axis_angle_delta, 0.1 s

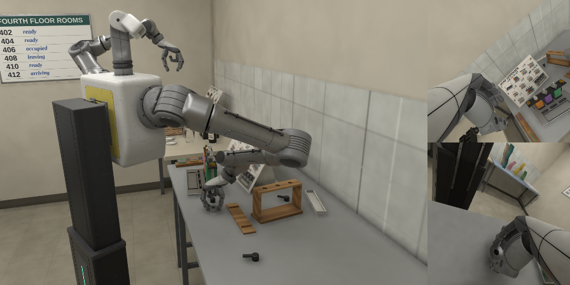R 360 -73 869, 0 0 -100, -53 85 0, 28, tips 15 26 134, 26 71 136, 7 69 135, -11 44 64. L 532 418 1406, 0 0 -100, -82 57 0, 33, tips 14 -26 134, 25 -75 136, 7 -75 135, -11 -44 71. Base. Camera -466 -1059 1550, 62 73 -30, 75 -66 -3

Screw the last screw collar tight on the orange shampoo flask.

right position: 0.1 0.1 1.1; gripper: 1.3; thumb: 0.1 1.8 -0.5; index: -0.2 -1.0 -0.2; middle: 0.0 -1.0 -0.4; ring: 0.0 0.1 -0.3
left position: 0.0 0.0 0.0; thumb: 0.0 0.1 0.0; index: 0.0 0.0 0.0; middle: 0.0 -0.1 0.0; ring: 0.0 0.0 0.0
base: 0.0 0.0 0.0
